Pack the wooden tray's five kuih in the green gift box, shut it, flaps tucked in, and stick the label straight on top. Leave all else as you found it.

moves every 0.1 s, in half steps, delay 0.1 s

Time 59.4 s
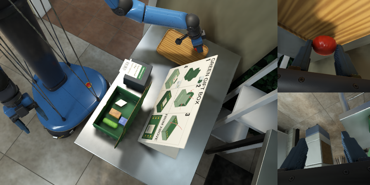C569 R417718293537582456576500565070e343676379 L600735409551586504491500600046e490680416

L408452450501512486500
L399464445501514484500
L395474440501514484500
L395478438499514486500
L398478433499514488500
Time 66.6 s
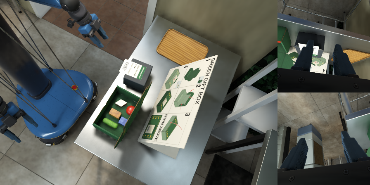C569 R408718283545582464563500578070e318676353 L471718394554582480535500594041e363676433

B486469530
B489474525
B492481518
B494488511
hold
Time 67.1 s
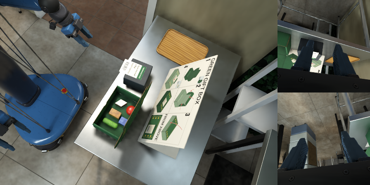C569 R404718277548582468555500584070e309676340 L457717393556581485526500597041e347675424

hold
B500500500
R502506502 L502506502
R498520498e500518500 L498518498e500518500
R498534496e502536502 L498532496e500536502
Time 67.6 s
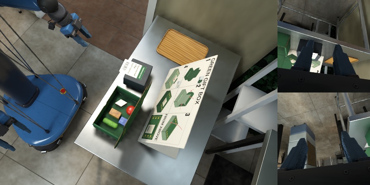C569 R404719278548582468555500584070e309677340 L456719394556582485526500597041e347677424

R500540500e500542500 L500540500e500542500
R502536502e500540500 L502536502e500540500
R500526502e500532500 L500526502e500532500
L500510500
hold
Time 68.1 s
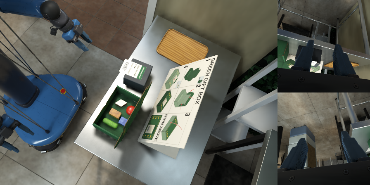C569 R404728278548582468555500584070e309686340 L456728394556582485526500597041e346686424

hold
hold
hold
R537484509521506494500 L537486465499522494500
R573470517539512487500 L575472430495544488500
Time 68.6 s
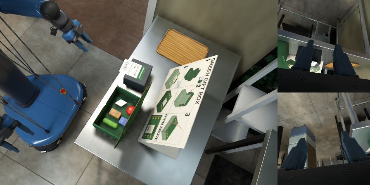C569 R405728278549582470555498583070e312688338 L457727393556581484528500596041e350688423

R587464516547514490500 L591468422493552487500
R589466512549514494500 L593470424493552489497
R588464508551516496500 L595468430495552491500
R584464506550518498460 L594468438494554495500
R579466497548516500500 L595470448496554498500
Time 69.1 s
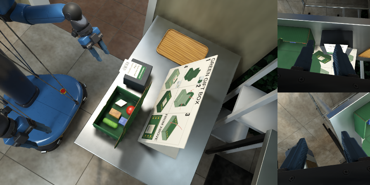C569 R428718281553585500565459564070e339700320 L482719372548574453570500572041e383701412

R577468487548516502500 L598472457498554498500
R578468481550516504500 L598474459500554500500
R578468479548514506500 L596474458500554500500
R584466483547512510500 L594472458500552500500
R587464490547512514500 L592472460500552500500
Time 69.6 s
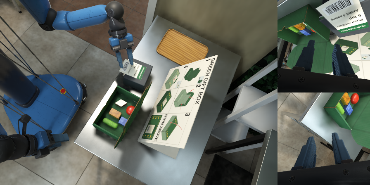C569 R450709277552580530574440530030e367700300 L508711359518573434596500527038e428696406

R591460498545510518500 L584472457502552500497
R590458506540510520500 L574472454504550500500
R578462507538512520500 L565474452506546499500
R560470505535512515500 L554478453506540497500
R552472505535514513500 L538482459506532499500
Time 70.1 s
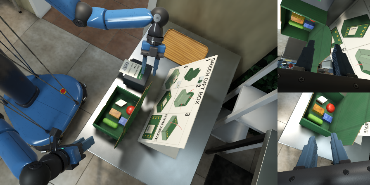C569 R474699277544570556586449498030e389689285 L530704346486575435598500479036e462672397

R552472507539516514500 L518490480504516498500
R552470507543518516500 L502496496502504498500
R550472506545516516500
R548472506545514516500 L500500502
R544474504545514518500
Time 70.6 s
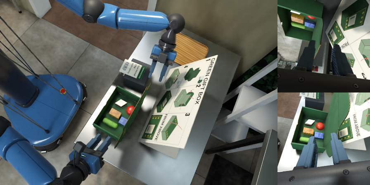C569 R488691278544550574590469468030e400681278 L533702342480576439595500468035e467665395

R542474504544514520500
R540474504544512520500
R532478503537508515500
R516488501519504508500
hold
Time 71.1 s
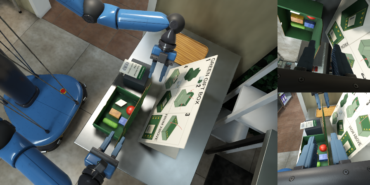C569 R498685279545527585588500453030e406674274 L533702342480577439595500468035e467666395

hold
R498500500500500500500
hold
L500500500
R503502508 L496508496500504500500
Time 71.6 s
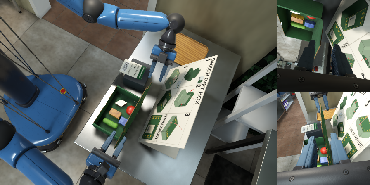C569 R498685279546526585588500453030e406674274 L533702342480577439595500469035e467666395

R512506527 L486526481500512500500
R520512542 L479540468500520500500
R524514546 L477546464500522500500
R519512540 L481538470500518500500
R510506521 L489520485
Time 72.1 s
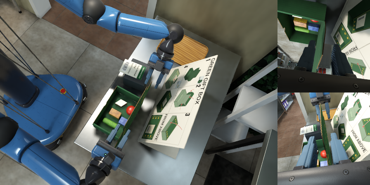C569 R503688288545526585588500453030e408675279 L529712336471576442589500455035e469662390

hold
hold
R498498500500500500493 L498498502500500500493
hold
R500500500 L500500500
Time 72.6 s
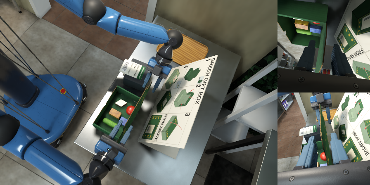C569 R504688289545526585588500453030e408675279 L528713335470576443588500453035e469662390

hold
R500500500500500500493 L500498500500500500493
L500498500
R498498500500500500494 L500500500500500500493
hold
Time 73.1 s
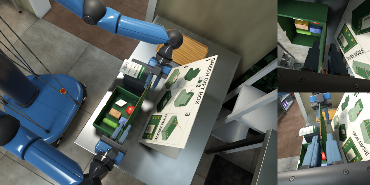C569 R504688289545526585588500453010e408675279 L528713334470576443588500453015e469661390

R500500500500500500497 L498498500500500500494
hold
R500498502500500500497 L500500500500500500497
hold
hold
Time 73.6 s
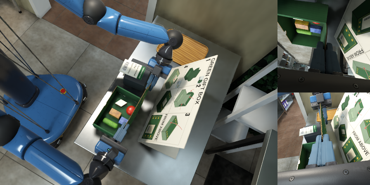C569 R504688289545526585588501453001e408675279 L528713334469576443588500453005e469661390

hold
hold
R494500501493500485500
R490500505485500471500
R485502507479500460500
R483504509476500454500
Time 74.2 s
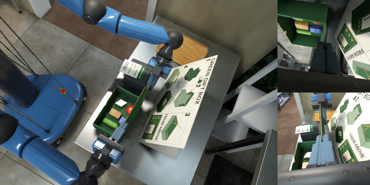C569 R502688290551525582586479454001e403680282 L528713334470576443588500453005e469661389

R483506509474500450500
R483508509474498450500 L500500500500500500500
R483510509472498449500
R485512509473500447500
R487516507473500447500
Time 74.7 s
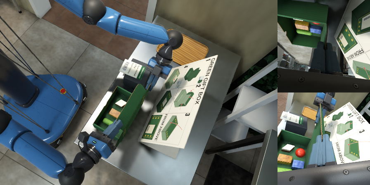C569 R497691292562519576564431466001e393689288 L528713334470577443588500453005e469661389

R487518507473498447500
R490518505473498447500
R491520505473500447500
R493520505473500447500
R496522504472498449500
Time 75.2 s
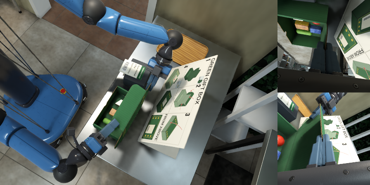C569 R495696294568505573520403488001e386693292 L528713334470577444588500453005e469661389

R500522502472498449500
R502522502472500449500
R502522500472500449500
R504522498470500449500
R506520497472500451500
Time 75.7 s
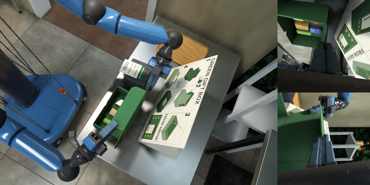C569 R495702294567491573471405515001e388692290 L528713334470577443588500453005e469661389

R508518497474500453500
R510518497476500458500
R510516497477500462500
R508512497482500472500
R506508499489500483500
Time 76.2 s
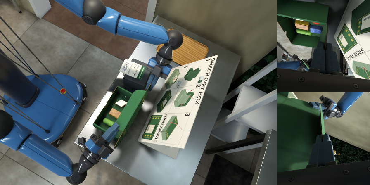C569 R497705292562481576438428532001e398685285 L528713334470577443588500453005e469661389

R502504500496500498500
R498498502505500514500
R493494505513500529500
R491490505518500542500
R489486507524500550500
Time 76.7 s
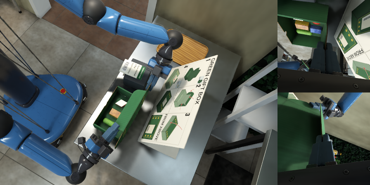C569 R496704293564485575450417526001e393688287 L528713334470577443588500453005e469661389

R491482505527500553500
R493482505527500553500
R496480504527500555500
R498480502527500555500
R500480502528500551500
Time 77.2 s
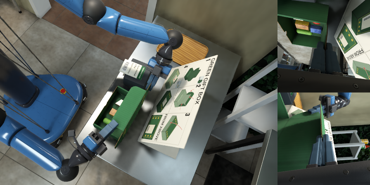C569 R495699294569500573498400501001e386693292 L528713334470577443588500453005e469661389

R500482500524500544500
R502486500519498538500
R502490500514498527500
R502492500510500519523
hold
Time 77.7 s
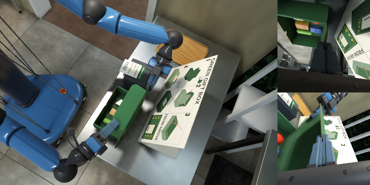C569 R495695294567509573529406484001e387692291 L528713335470576443588500453005e469661390

R500498500502500502500
hold
R500498500
hold
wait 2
R474496472496498500500
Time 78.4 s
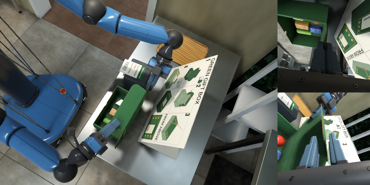C569 R495695294567509573530406483024e387692291 L528713334470576443588500453005e469661389

R453496446492494497500
R460502450478488494500
R481508466463480489500
R490510475455474486500
R492510477455474484500
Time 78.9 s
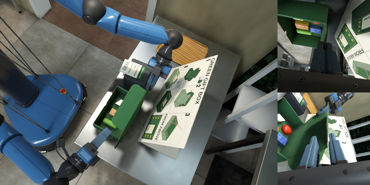C569 R487696283559521578525403507024e389689284 L528713334470577443588500453005e469661389

R492508477457474482500
R492510479458472480500
R494508479460472480500
R496506480462472478512
R498506482462472477500
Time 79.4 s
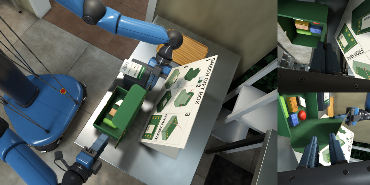C569 R485698277545543578500412548024e396683278 L528713334470577443588500453005e469661389

R499506484462472477500
R501504484464472475500
R501504486464472473500
R503502486464472473500
R507502489464470473500
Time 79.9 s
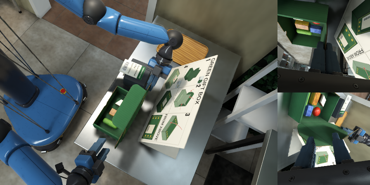C569 R485700272537560571465438571036e400680277 L528713334470577443588500453005e469661389

R509504489466470473500
R513504489466470475500
R519506490464472473500
R525508490464472471500
R527506492466472471500
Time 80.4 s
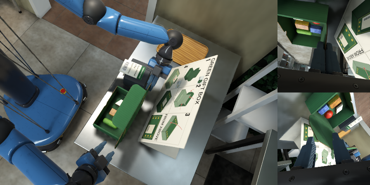C569 R489701269536573559433476570036e404678278 L528713334470577443588500453005e469661389

R525504494470474473500
R516502495482486482500
R506500497493496493500
hold
hold
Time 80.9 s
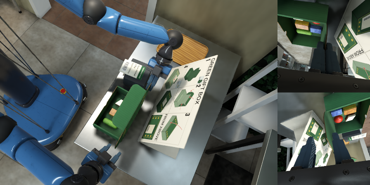C569 R493702268540577550421500562036e405677279 L528713334470577443588500453005e469661389

R504518518500490500500
R511540535500480500500
R515546539500478500500
R515542533500480500500
R508526521500486500500
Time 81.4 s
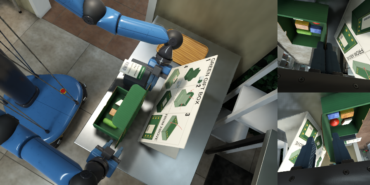C569 R496710274532577556413500550036e408675281 L528713334470577443588500453005e469661389

R501508506
hold
R498498500500500500493
hold
hold
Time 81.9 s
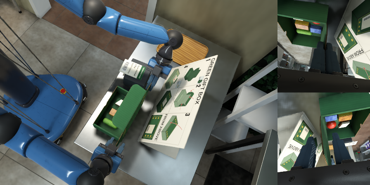C569 R497712276530577557411500546035e409674281 L528713334470577443588500453005e469661389

hold
R500500500500502500493
hold
R500500502500500500493
hold
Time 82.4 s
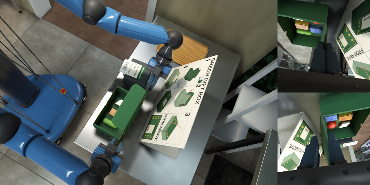C569 R497713276530577557412500547015e409675281 L528713334470577443588500453005e469661389

R500500500500500500494
hold
R500500500500500500497
hold
hold
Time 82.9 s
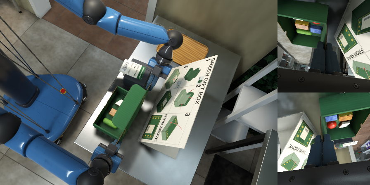C569 R497713276530577557412500547005e409675281 L528713334470577443588500453005e469661389

hold
R498498502500514500497 L496500502500486500500
R493498505500528500500 L490500505500470500500
R489498509500536500500 L485500507500460500500
R487498511500542500500 L484500505500456500500
R487498511500548500500 L484500503500454500500
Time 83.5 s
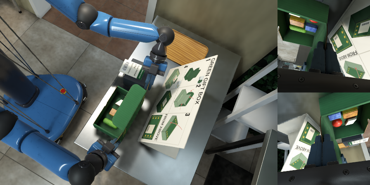C569 R495712277544577547427500568005e400684286 L526713335487577437598500479005e457677393

R491500511500550500500 L484500501500452500500
R493500513500548498500 L484498499500450500500
R493500513500548498500 L482498496500450500500
R493498515500550500500 L482500494498450500500
R495500516500550500500 L484500495498450500500
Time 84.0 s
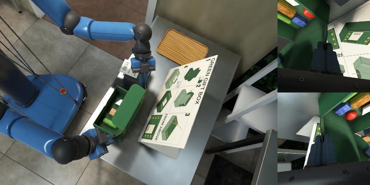C569 R492712281561577521467500594005e387693297 L521713335517577438596500526005e438690396

R499500516500550500500 L485498493500452500500
R499500516500550500500 L487500491500452500500
R501500516500546500500 L489500491500452500500
R501500514500544498500 L489500491498454498500
R499502516499544494500 L487502491497458494500
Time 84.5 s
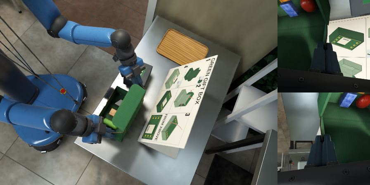C569 R492713285564576492512500599005e381697305 L518713334543576452574500567005e425696395

R494502518497542488500 L483502492493460489500
R490506517493538483500 L478506496489462485500
R488510517492534477500 L478510498486466479500
R484512517491528471500 L476514502482472474500
R482516516489520467500 L476516504481480470500
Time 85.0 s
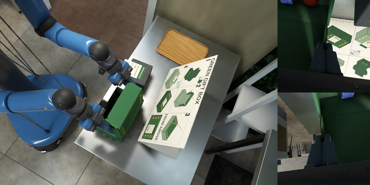C569 R490715289570562464546500589005e371700311 L513715333569562463547500588005e410700400

R481518514485512465500 L477520506481488468500
R479520512483506462500 L479522510481494466500
R481522510483504462500 L481524510481498464500
R483524509483502464500 L483526511483500464500
R487520507486500473500 L485522507486500473500
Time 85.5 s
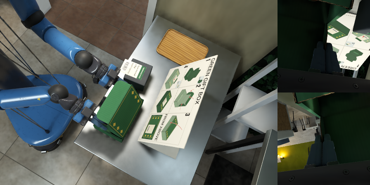C569 R485721293583528452551497586005e356702312 L507721335587528459542502591005e395702411

R491514505490500481500 L490518505490500481500
R494512503491500485500 L494514501491500485500
L496510500495502491500
L498504500
R500498500500500500500
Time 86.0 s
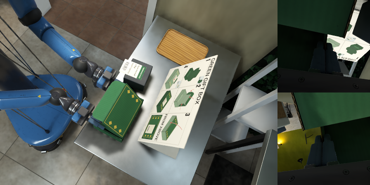C569 R483723294586516451550496587005e354702312 L506723336589515457543504590005e393702412

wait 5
R500496500
hold
hold
R500500500500500500513
hold
hold
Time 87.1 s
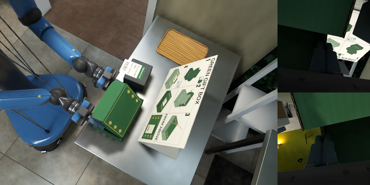C569 R483723294586516451550496587005e354702312 L505723336589515457543504590005e393702412

hold
hold
hold
hold
R481496508
R450490522
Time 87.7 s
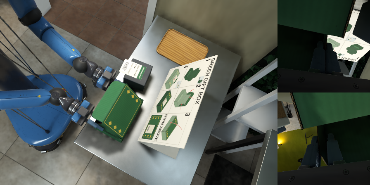C569 R483723294586516451550496587018e353702312 L505723336589515457543503590005e393702412

R434488516505502507500
R434486498510506519500
R446488479515506531500
R461490468519506538504
R475484468518500542500
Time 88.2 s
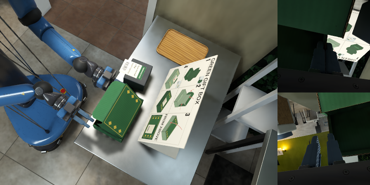C569 R467720294580535451553497584018e341701310 L505723336589516457543504590005e393702412

R486478475516488542510
R499472488511474535500
R512468501506464527511
R519468510504458520500
R523468514503454516506
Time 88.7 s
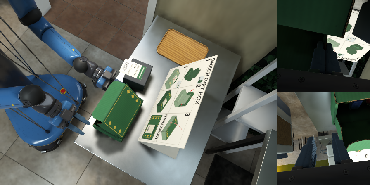C569 R466713290572563472535503594034e349702312 L505723336589516457543503590005e393702412

R525468516501452512500
R525468516499454512506
R523468516499454512500
R523470516501454512505
R522472518503454512500
